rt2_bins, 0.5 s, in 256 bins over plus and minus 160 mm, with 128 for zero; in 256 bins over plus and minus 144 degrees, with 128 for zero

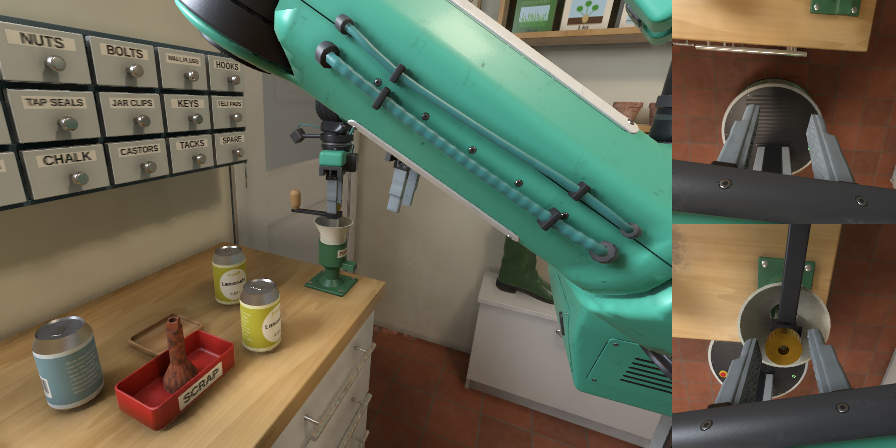R 564 -129 196, 0 1 -100, 22 -98 0, 41. L 395 -31 251, 16 -2 -99, -16 -99 0, 42. Camera 257 563 412, 38 -87 -33, -91 -41 3

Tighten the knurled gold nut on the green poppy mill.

0 128 128 128 128 128 118 253 128 128 128 128 128 128 158
